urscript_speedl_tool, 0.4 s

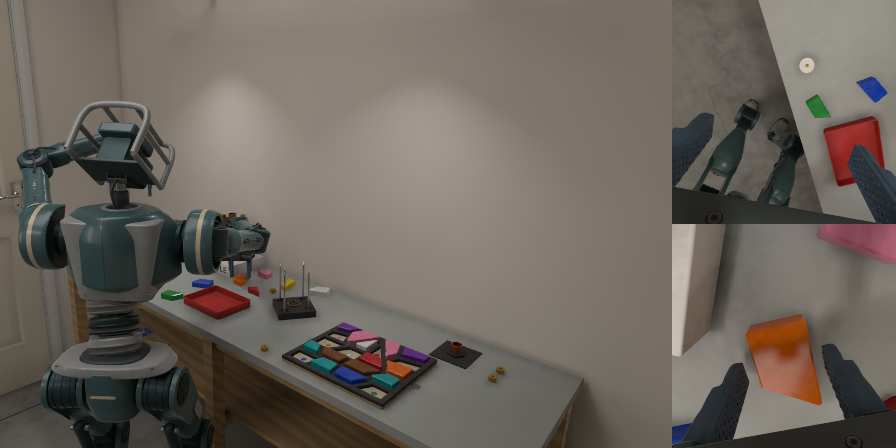R -355 738 1890, 1 100 0, 98 -1 -17, 61. L -710 389 1744, 0 100 0, 93 0 36, 110. Base. Camera 764, 1 26 97, 100 -4 0

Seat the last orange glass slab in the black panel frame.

speedl(in_tool([-0.001, 0.000, 0.011, 0.00, 0.00, 0.00]), a=5) # right
rq_move(114) # right
speedl(in_tool([0.000, 0.000, 0.000, 0.00, 0.00, 0.00]), a=5) # left
rq_move(0) # left
set_base([0.000, 0.000, 0.000])
